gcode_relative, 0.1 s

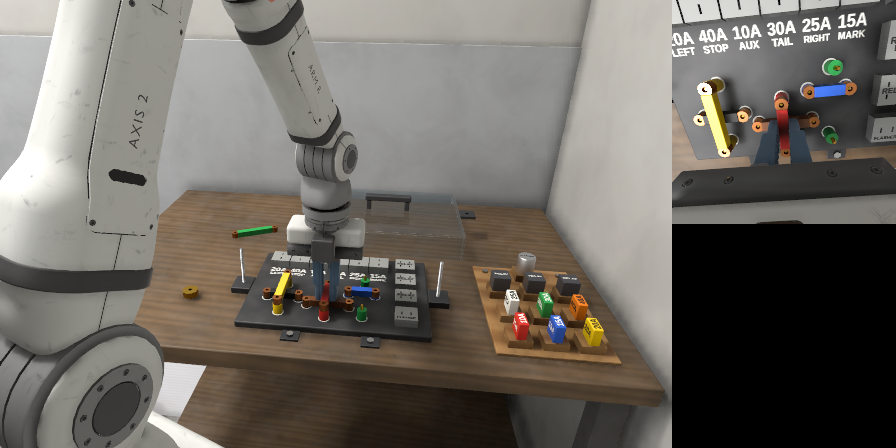R 459 -13 40, 0 0 -100, 36 -93 0, 11. Base. Camera -94 -317 458, 80 42 -43, 47 -88 1

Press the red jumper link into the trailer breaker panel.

G91 G1 X0.0 Y0.0 Z0.0 A0.0 B0.0 C0.0 S0.0
